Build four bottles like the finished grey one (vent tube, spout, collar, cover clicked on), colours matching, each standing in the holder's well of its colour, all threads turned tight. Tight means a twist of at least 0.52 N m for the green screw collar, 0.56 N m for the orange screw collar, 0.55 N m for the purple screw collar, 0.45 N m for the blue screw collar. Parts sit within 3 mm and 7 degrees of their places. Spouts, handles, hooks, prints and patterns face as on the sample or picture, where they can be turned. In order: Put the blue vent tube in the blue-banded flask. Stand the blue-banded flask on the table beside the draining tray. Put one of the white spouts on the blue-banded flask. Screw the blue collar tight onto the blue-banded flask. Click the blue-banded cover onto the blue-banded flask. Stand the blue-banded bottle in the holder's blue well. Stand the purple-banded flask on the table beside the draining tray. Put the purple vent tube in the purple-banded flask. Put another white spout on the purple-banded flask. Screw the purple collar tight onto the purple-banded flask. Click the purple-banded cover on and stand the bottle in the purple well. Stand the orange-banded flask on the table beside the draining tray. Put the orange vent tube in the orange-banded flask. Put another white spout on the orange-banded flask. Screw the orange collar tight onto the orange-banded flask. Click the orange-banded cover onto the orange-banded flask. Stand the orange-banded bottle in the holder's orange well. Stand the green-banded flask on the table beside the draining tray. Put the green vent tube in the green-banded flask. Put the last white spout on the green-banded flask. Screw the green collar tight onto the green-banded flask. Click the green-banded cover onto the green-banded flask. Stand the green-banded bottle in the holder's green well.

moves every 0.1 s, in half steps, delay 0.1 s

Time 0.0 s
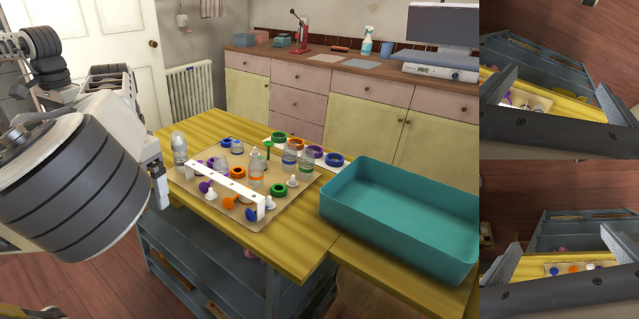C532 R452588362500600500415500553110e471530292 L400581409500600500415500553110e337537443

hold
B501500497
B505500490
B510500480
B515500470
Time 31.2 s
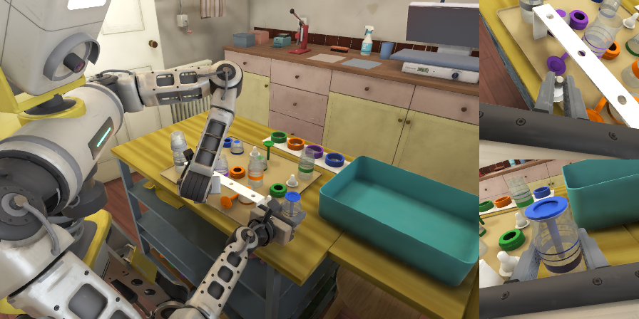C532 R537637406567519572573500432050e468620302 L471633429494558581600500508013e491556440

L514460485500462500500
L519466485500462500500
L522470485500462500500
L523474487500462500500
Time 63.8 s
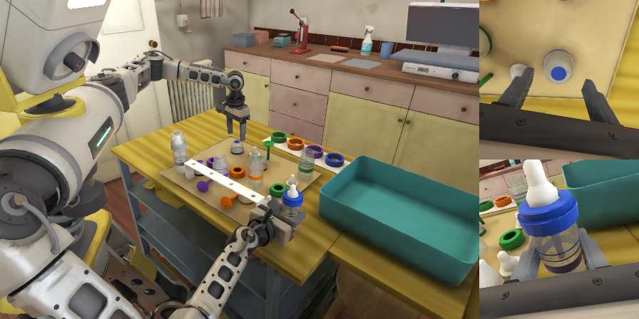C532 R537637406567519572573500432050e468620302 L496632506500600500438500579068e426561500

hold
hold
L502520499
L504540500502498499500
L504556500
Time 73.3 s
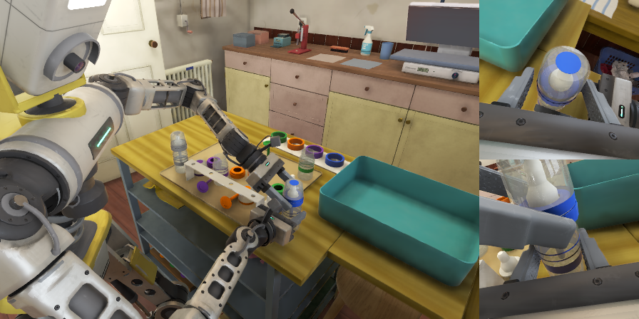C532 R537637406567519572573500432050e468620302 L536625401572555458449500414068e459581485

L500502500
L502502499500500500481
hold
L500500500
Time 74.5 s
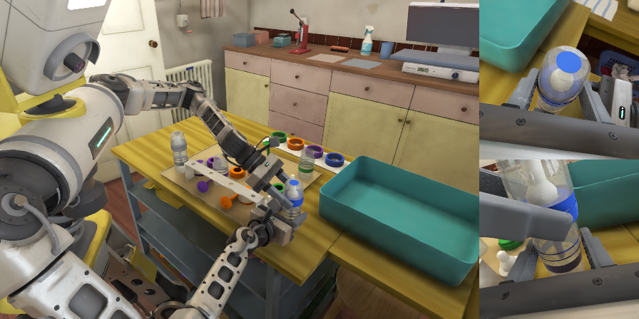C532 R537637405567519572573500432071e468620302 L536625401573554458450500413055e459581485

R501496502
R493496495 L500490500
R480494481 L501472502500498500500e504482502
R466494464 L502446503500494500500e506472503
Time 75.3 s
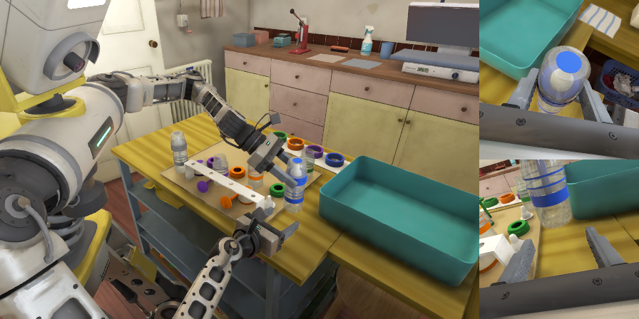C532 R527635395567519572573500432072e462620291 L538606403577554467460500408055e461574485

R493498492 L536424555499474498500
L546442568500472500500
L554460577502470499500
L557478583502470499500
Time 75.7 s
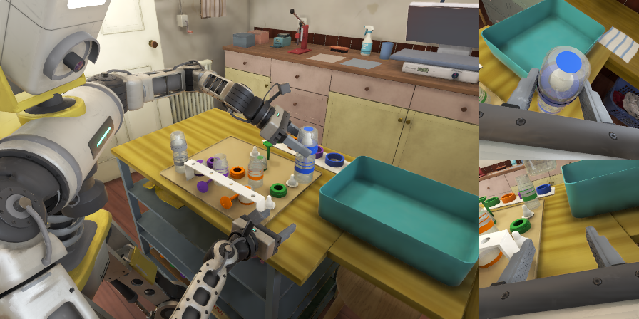C532 R526635394567519572573500432072e461620288 L546592416582555482479500402055e461567486

L557494587500468500500e499494503
L558502589499468498500e503496498
L558510589500468500500e509504492
L555514588500468500500e511504491
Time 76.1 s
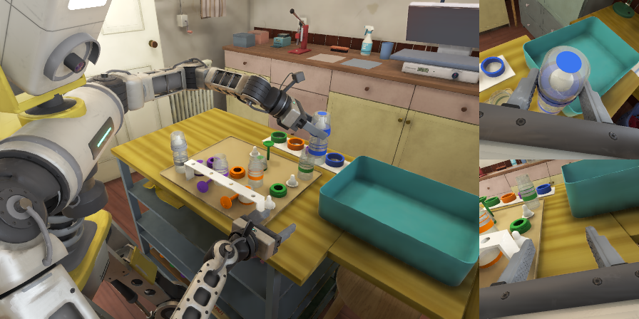C532 R526635394567519572573500432072e461620288 L559591435584554502502500400055e462566486

L555516588502468499500
L555516588502468499500
L555518588500468500500
L554522586500470500500
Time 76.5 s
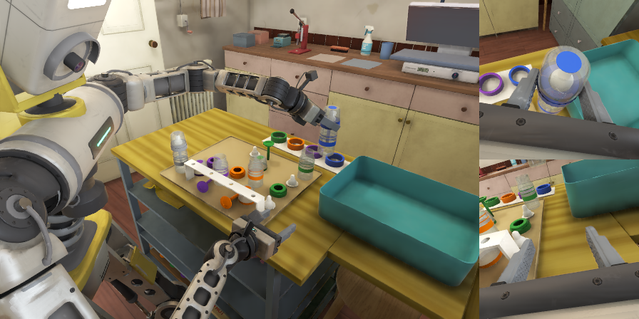C532 R526635394567519572573500432072e461620288 L571594454581555521525500403055e465567483

L553526585502472499500
L551532581502472499500
L550540579502474499500
L543550570499478498500
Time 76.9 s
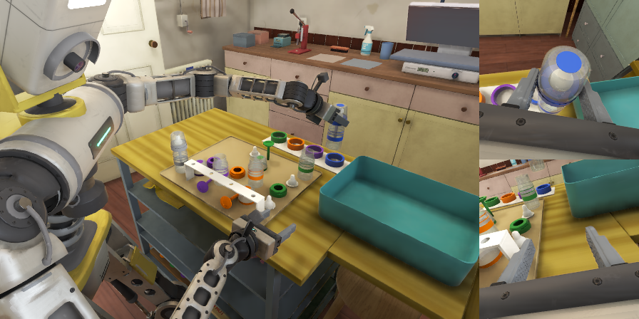C532 R526635394567519572573500432072e461620288 L582601472575554538545501411055e472569477

L534558554499480498500
L523556535500486500500
L512544516502492499500
L503528505502496499500
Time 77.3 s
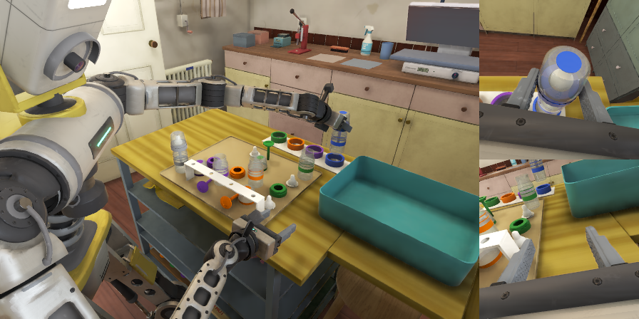C532 R526635394567519572573500432072e461620288 L588611482570554547556500417055e479574467

L500512500500498500500
hold
hold
hold
L497512499
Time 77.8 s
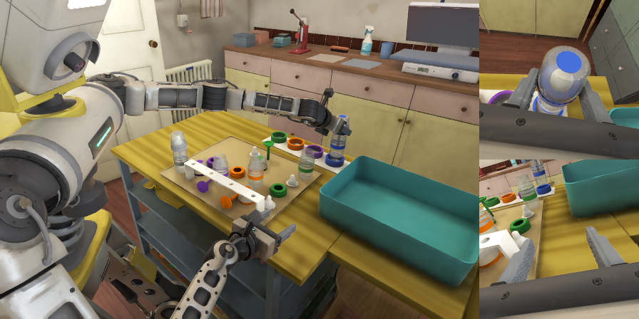C532 R526635394567519572573500432072e461620288 L589615483569554549558500418055e480575465

L496524500
L497530499
L500528500
L500526500
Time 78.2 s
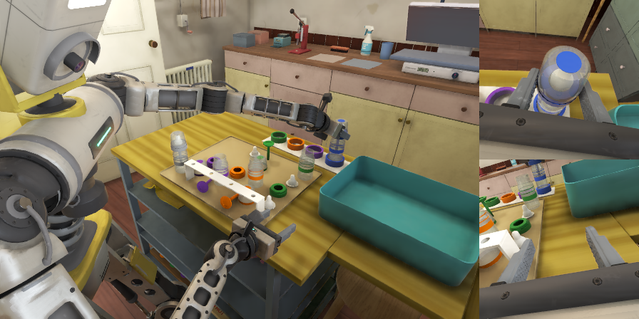C532 R526635394567519572573500432072e461620288 L588619483569554548557500418055e479577465

L500522500
L499512498
L499504498
hold
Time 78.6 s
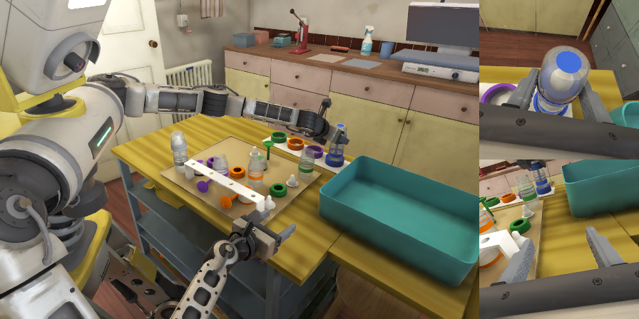C532 R526635394567519572573500432072e461620288 L588623483569554549557500418055e480579463

hold
L500502500500500500511
hold
L500500500
hold
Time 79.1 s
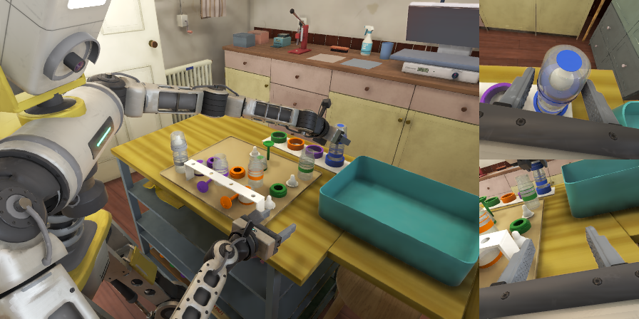C532 R526635394567519572573500432072e461620288 L588623483569554549557500418066e480579463

L495490496
L484476488e492484526
L473460481
L460446475
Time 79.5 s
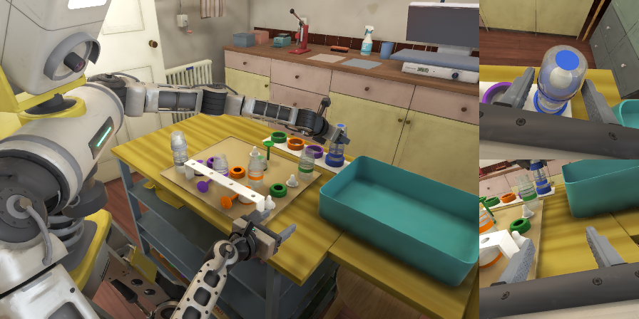C532 R526635394567519572573500432072e461620288 L587621482569554548557500418066e479578466

L447448473498500504500
L432462474493500511500
L415484477488502519500
L398498476485504522500
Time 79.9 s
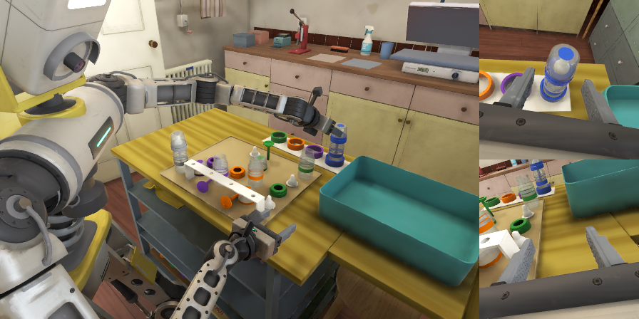C532 R526635394567519572573500432072e461620288 L576611476567557547557500418066e472573476

L387504473481504527497
L382510471480504530500e442478547
L382512471480504533500
L383514473479504535500
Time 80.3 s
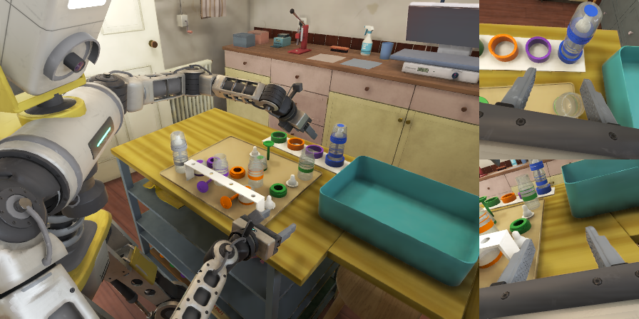C532 R526635394567519572573500432072e461620288 L552611470557574537555500416063e459570487

R500500500 L385512472477504536500
L385512472477504536500
L385512472479506535500
L382512471479506535500
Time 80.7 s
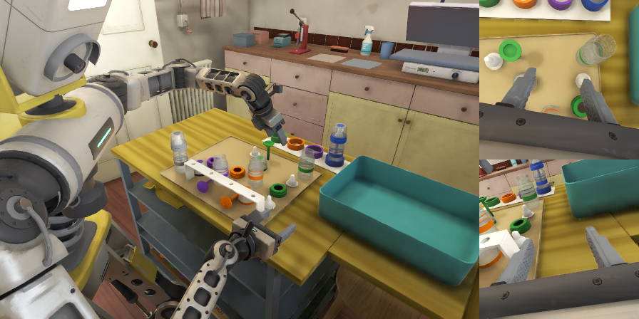C532 R526635394567519572573500432072e461621288 L528614465537590523552500415063e448567494

L380510472479504535497
L380508472481504534500
L387508473485504530500
L397508474486504524500
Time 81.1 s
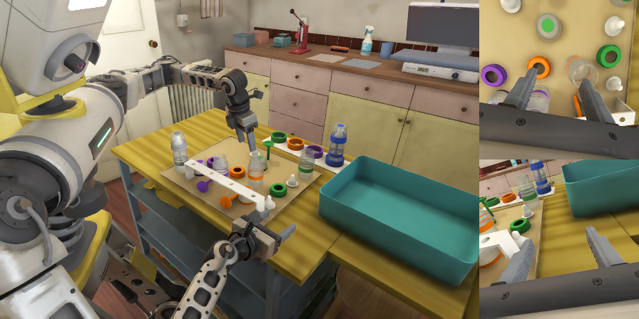C532 R526635394567519572573500432072e461621288 L502616459515599508549500413060e437565498

L417506481489502518500
L442502487494500513500
L468502493495500507500
L488502495
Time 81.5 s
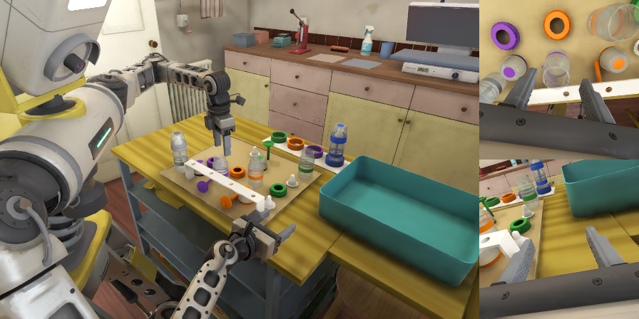C532 R526635394567519572573500432072e461621288 L486617455503600502547500412060e428564500

hold
L500500500
hold
L501506502
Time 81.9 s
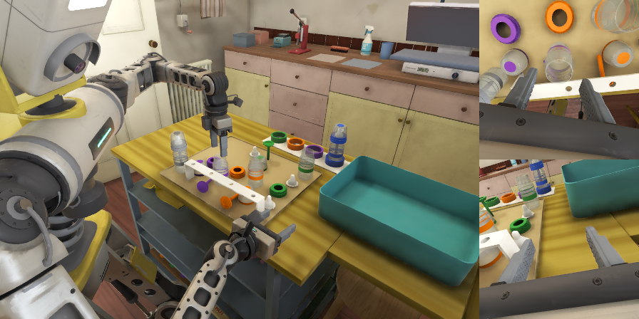C532 R526635394567519572573500432072e461621288 L483617454500600500547500412060e427563500

L502518499
L502528499
L501534502
L501530502
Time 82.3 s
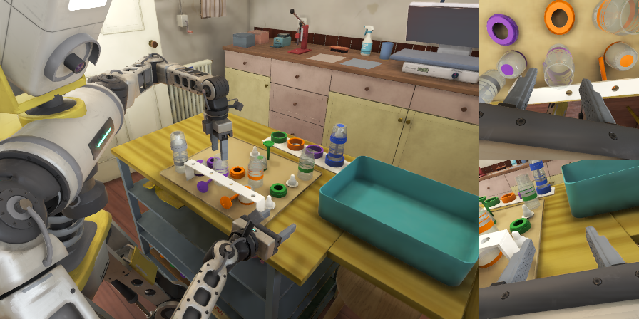C532 R526635394567519572573500432072e461621288 L483622454500600500547500412060e427564500

L500522500
L500514500
hold
hold
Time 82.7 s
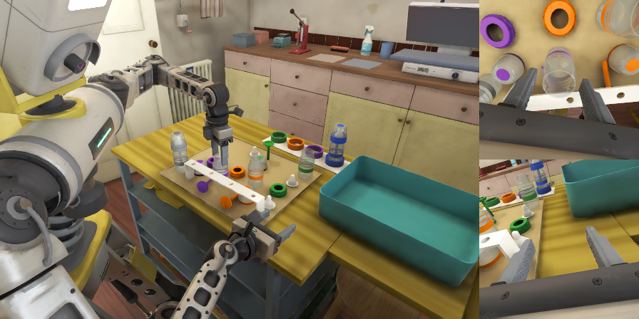C532 R526635394567519572573500432072e461621288 L483626454500600500547500412060e427565500

L500500500501500502476
hold
L500500500500500500500
hold
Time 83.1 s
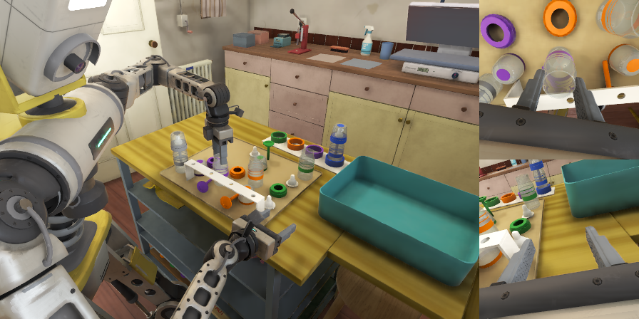C532 R526635394567519572573500432072e461621288 L483626454500600500547501412041e428565500

hold
L500500500500500500495
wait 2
L500482500
L500460500
L502434499500504500500
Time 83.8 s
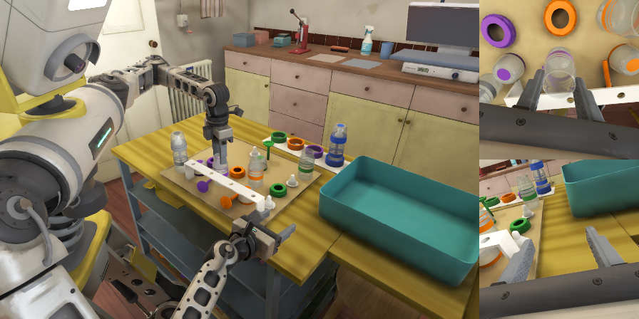C532 R526635394567519572573500432072e461621288 L483625454500600500547500412041e427565500

L502416496500506500500e508482502
L512410489500508500500e528482496
L524418474500510500500
L545446453500510500500
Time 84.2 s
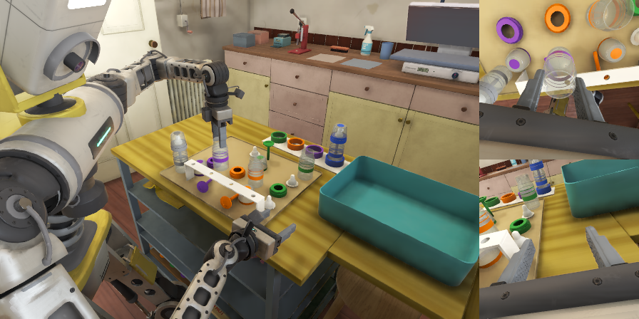C532 R526635394567519572573500432072e461620288 L484608453500600500544500410041e429562500

L563472436500512500500
L572492429500512500500
L574502425500512500500
L574506425500512500500
